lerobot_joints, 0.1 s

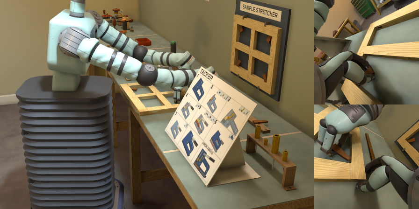R joints 70 23 -45 42 113 -79 -28, 612 -62 16, -17 4 -98, 32 95 -1, 40, tips 13 13 105, 18 65 105, 4 65 105. L joints 61 17 -39 67 106 -98 -35, 510 -12 15, 1 2 -100, 31 95 2, 16, tips 13 -25 104, 19 -54 104, 3 -53 105. Torso joints 213. Base. Camera 350 -1730 693, 3 93 -37, 100 -3 0
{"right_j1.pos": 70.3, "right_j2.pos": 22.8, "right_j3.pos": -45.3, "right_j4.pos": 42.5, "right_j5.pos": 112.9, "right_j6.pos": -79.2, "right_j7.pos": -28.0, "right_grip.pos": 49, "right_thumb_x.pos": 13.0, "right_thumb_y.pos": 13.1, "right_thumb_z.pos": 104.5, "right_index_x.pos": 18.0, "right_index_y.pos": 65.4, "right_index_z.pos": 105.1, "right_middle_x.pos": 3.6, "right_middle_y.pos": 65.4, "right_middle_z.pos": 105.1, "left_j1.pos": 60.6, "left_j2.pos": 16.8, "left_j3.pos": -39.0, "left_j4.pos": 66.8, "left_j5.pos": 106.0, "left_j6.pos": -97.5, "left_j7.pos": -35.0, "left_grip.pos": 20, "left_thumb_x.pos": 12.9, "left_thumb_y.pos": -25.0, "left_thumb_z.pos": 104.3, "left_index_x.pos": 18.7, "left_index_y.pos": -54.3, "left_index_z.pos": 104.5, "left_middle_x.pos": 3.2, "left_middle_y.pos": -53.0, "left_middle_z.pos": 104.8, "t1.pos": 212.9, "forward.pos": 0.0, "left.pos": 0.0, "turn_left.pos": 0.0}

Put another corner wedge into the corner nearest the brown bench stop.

{"right_j1.pos": 70.3, "right_j2.pos": 22.9, "right_j3.pos": -45.3, "right_j4.pos": 42.5, "right_j5.pos": 112.9, "right_j6.pos": -79.2, "right_j7.pos": -27.9, "right_grip.pos": 49, "right_thumb_x.pos": 13.1, "right_thumb_y.pos": 12.9, "right_thumb_z.pos": 104.5, "right_index_x.pos": 18.1, "right_index_y.pos": 65.5, "right_index_z.pos": 105.1, "right_middle_x.pos": 3.6, "right_middle_y.pos": 65.3, "right_middle_z.pos": 105.1, "left_j1.pos": 60.9, "left_j2.pos": 16.6, "left_j3.pos": -39.0, "left_j4.pos": 66.3, "left_j5.pos": 106.0, "left_j6.pos": -97.5, "left_j7.pos": -35.2, "left_grip.pos": 2, "left_thumb_x.pos": 14.8, "left_thumb_y.pos": -45.2, "left_thumb_z.pos": 97.2, "left_index_x.pos": 17.7, "left_index_y.pos": -41.9, "left_index_z.pos": 99.9, "left_middle_x.pos": 3.5, "left_middle_y.pos": -46.0, "left_middle_z.pos": 101.9, "t1.pos": 212.9, "forward.pos": 0.1, "left.pos": -0.1, "turn_left.pos": 0.0}
